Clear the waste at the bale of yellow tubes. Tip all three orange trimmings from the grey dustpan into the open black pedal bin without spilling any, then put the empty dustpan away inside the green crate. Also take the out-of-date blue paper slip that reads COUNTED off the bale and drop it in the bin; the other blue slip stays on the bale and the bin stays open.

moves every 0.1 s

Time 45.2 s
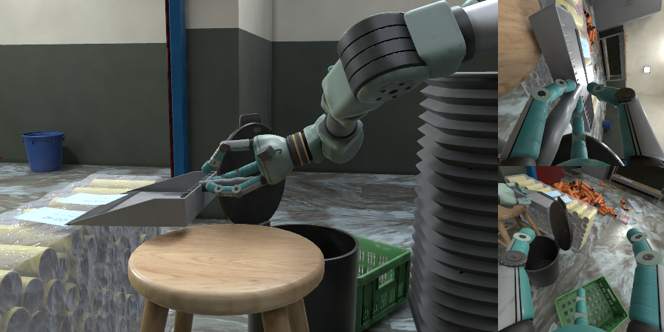C511 R565515575411542480491527596142t500418647i571541647m429541647e674450599 L484552474406533506467408478023t500519647i519493648m487485648e543499408

hold
hold
L505497499500500501500
L510497498
L518495497
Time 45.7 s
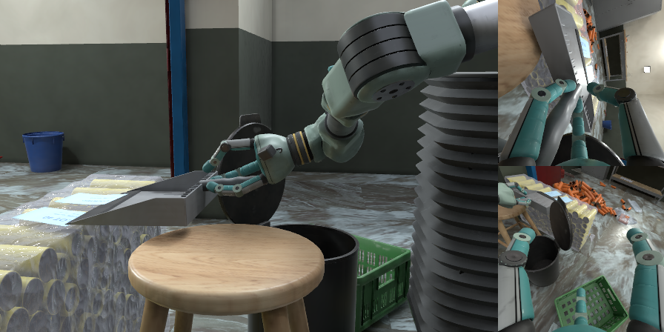C511 R565515575411542480491527596142t500418647i571541647m429541647e674450599 L485551474406533506467408478023t500519647i519493648m487485648e543499408

L524494495500500500500e501503494
L526489495
L523485494499501499500
L514477494499502498500
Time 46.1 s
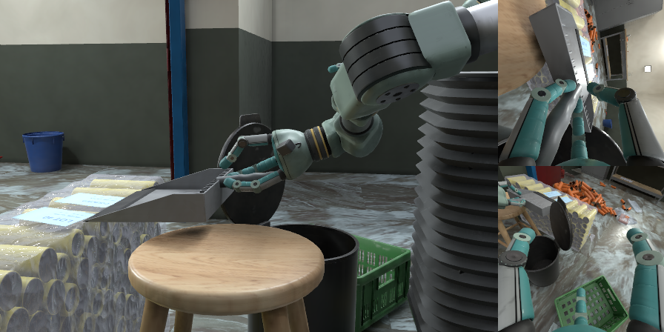C511 R565515575411542480491527596142t500418647i571541647m429541647e674450599 L493549473406534507465409479023t500519647i519493648m487485648e543499405

L503471494499504496500
L486466495500506495500
L473467497500509493500
L461470501499511493500
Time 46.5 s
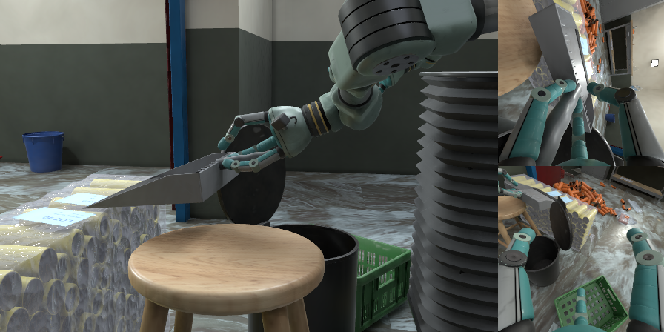C511 R565515575411542480491527596142t500418647i571541647m429541647e674450599 L490539471409540512458411482023t500519647i519493648m487485648e541488399

L455475507499513492500
L452480515498515493500
L452483521498516494500
L452486526498516495500
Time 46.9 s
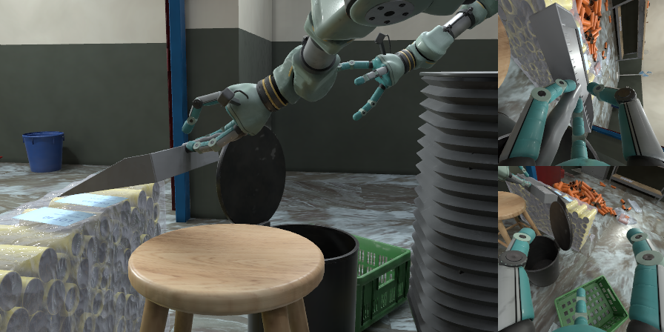C511 R565515575411542480491527596142t500418647i571541647m429541647e674450599 L474532476417549526447415492023t500519647i519493648m487485648e540475398

L453488528498516495500
L455491526497515495500
L458494524497514495500
L467497518498511496500
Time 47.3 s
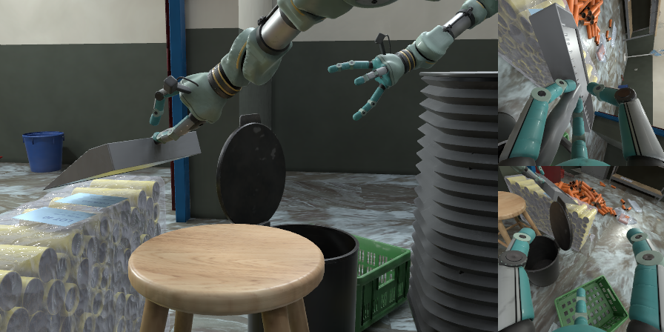C511 R565515575411542480491527596142t500418647i571541647m429541647e674450599 L458530486427557538441420506023t500519647i519493648m487485648e539469411

L475498512499508498500e503499540
L482502507499506498500e503513527
L485504505499504499500e502522523
L488508504499503498500e502531518
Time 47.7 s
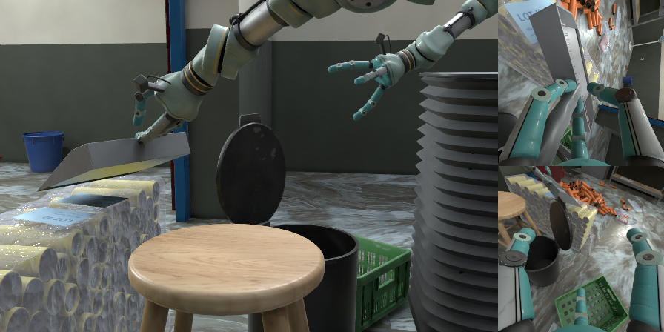C511 R565515575411542480491527596142t500418647i571541647m429541647e674450599 L450531490433560543439422513023t500519647i519493648m487485648e540470422

L493510502498502498500e503529514
L498509500498502498500e502522510
Re499502500 L501504498e502512507
Re498501500 L503499498e501503503
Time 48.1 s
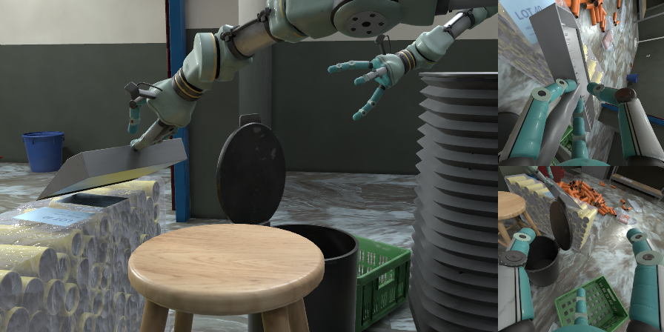C511 R565515575411542480491527596142t500418647i571541647m429541647e674450599 L447535490435563543437424516023t500519647i519493648m487486648e541477425

L505498498500500499500e499499500
L506497497
L506495496499500499500
L507495495499500499500
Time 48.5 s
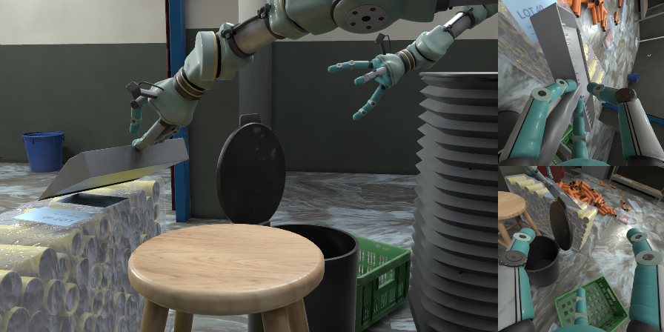C511 R565515575411542480491527596142t500418647i571541647m429541647e674450599 L449535490436564543436425516022t500519647i519494648m487486648e541475424

L507495496499500499500
L507496496499500498500
L506496497
L506496497e499499494
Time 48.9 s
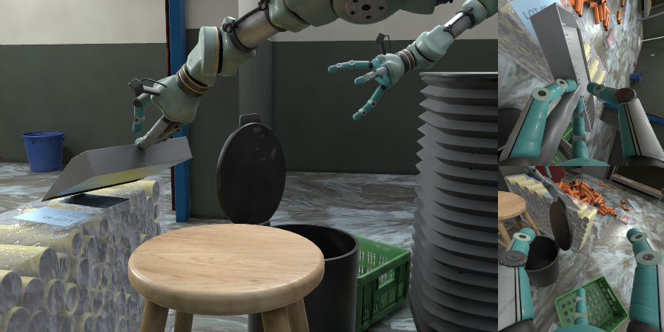C511 R565515575411542480491527596142t500418647i571541647m429541647e674450599 L450534489437566542435426518022t500519647i519494648m487486648e540473422

L506495497499500499500e500499494
L507495496
L506495496499500499500
L506495496
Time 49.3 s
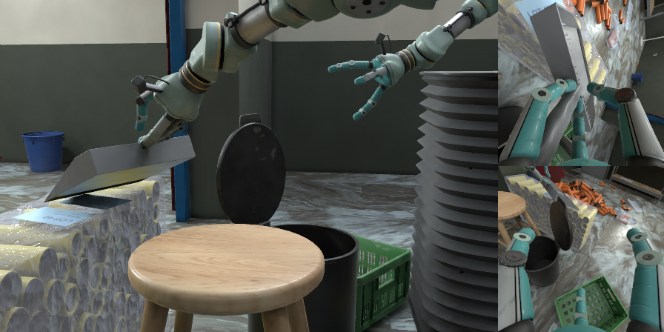C511 R565515575411542480491527596142t500418647i571541647m429541647e674449599 L452533488438567541434427518022t500519647i519494648m487486648e540471420

L506495497499500499500
L506496497
L506496497499500499500
L506496496
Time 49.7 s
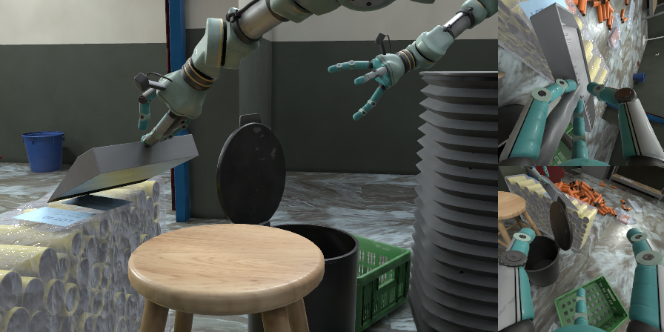C511 R565515575411542480491527596142t500418647i571541647m429541647e674449599 L454532487439568540433428519022t500519647i519494648m487486648e540469419

L507495496500500499500
L507495496500500499500
L506495497499500499500e499501496
L506495497499500499500e499503495
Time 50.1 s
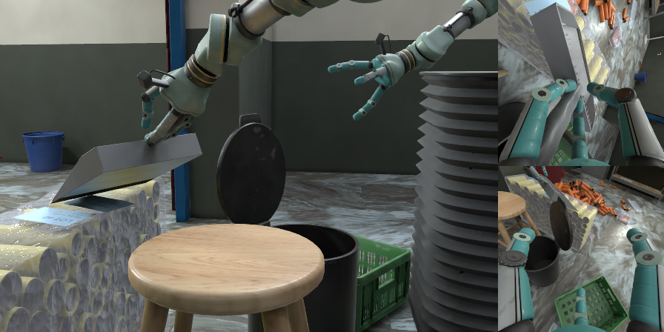C511 R565515575411542480491527596142t500418647i571541647m429541647e674449599 L455531486440569540432429520022t500519647i519494648m487486648e540466417

L506496497
L505496497500500499500
L504496497
hold
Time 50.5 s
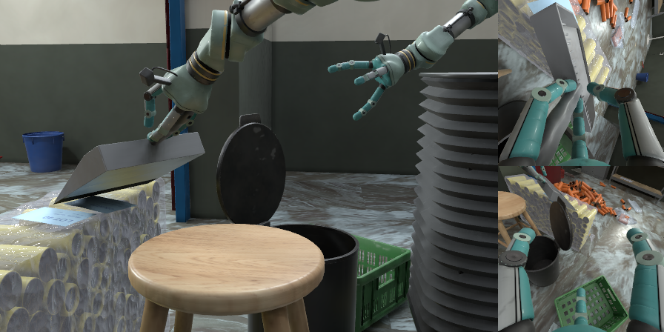C511 R565515575411542480491527596142t500418647i571541647m429541647e674450599 L457530485441570539431430520022t500519647i519494648m487486648e540466415

hold
hold
L502497499
L503497499499500500500
L504496498
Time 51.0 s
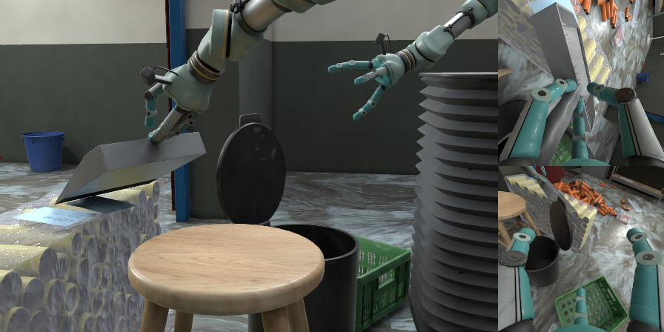C511 R565515575411542480491527596142t500418647i571541647m429541647e674450599 L457530485441571539431431520022t500519647i519494648m487486648e540466414

L505496497499501500500
L505496496
L505496496500501499500
L505496496
